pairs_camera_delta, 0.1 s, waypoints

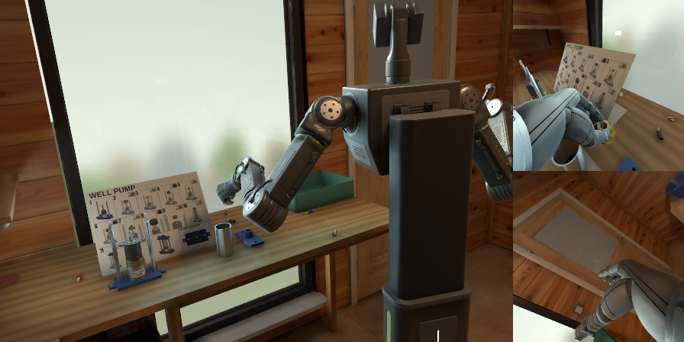R 758 -269 1531, -79 -22 57, 60 -10 79, 81, tips 13 -10 103, 18 89 104, 3 90 105, -11 90 102, -24 88 86. L -108 99 1461, 4 59 81, 100 -10 2, 7, tips 13 -25 104, 13 -51 105, 5 -38 52, -9 -35 48, -18 -35 43. Base. Camera 656, -8 -96 -26

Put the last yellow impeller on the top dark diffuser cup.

R: position x=+1 y=+0 z=+0 | L: position x=-47 y=+2 z=-55 rotation rx=-0.1 ry=-0.3 rz=+0.3 grip=-7 thumb thumb_x=+1 thumb_y=-11 thumb_z=-3 index index_x=+1 index_y=+10 index_z=-3 middle middle_x=+0 middle_y=+0 middle_z=+0 ring ring_x=+0 ring_y=-1 ring_z=-1 little little_x=+0 little_y=+1 little_z=+1 | base forward=+0 left=-1 turn_left=-0.1
